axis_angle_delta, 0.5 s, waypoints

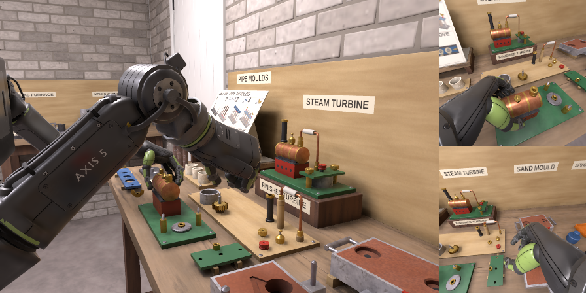R 478 -354 1046, 21 58 -78, 94 -35 -1, 18, tips 15 24 124, 15 71 125, 6 43 74, -10 40 65, -22 40 59. L 457 26 936, 0 -54 -84, -100 2 -1, 63, tips 15 -7 125, 21 -85 125, 4 -86 126, -13 -86 122, -28 -88 110. Camera 252 -819 1196, 40 90 -18, 91 -41 -1

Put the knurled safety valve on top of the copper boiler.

right position: 7.4 3.7 -4.3; rotation: -0.77 0.35 -0.53 18.5; gripper: 1.4; thumb: 0.0 0.0 -0.1; index: 0.0 -0.2 0.0; middle: 0.0 0.0 0.0; ring: 0.0 0.0 0.1; little: 0.1 0.0 0.1
left position: 0.1 3.0 0.3; rotation: -0.99 0.04 0.15 11.3; gripper: 6.3; thumb: 0.0 0.0 0.0; index: 0.0 0.0 0.0; middle: 0.0 0.0 0.0; ring: 0.0 0.0 0.0; little: 0.0 0.0 0.0
